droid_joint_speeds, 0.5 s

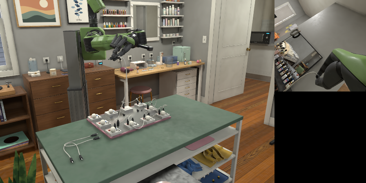R joints 8 88 66 -101 69, 228 -830 1291, -56 -51 -66, -21 -68 70, 0, tips 13 36 125, 16 59 126, 7 44 66, -10 42 59. Torso joints 783. Base. Camera 259 -1743 1415, 6 95 -29, 100 -7 -2

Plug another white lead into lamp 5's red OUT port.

[0.01, -0.03, 0.16, 0.06, 0.69, 1.00, 0.000, 0.000, 0.000, 0.000, 0.000, 0.000, 0.000, 0.000, 0.000, 0.000, 0.000, 0.000, 0.000, 0.000, 0.000, 0.000]
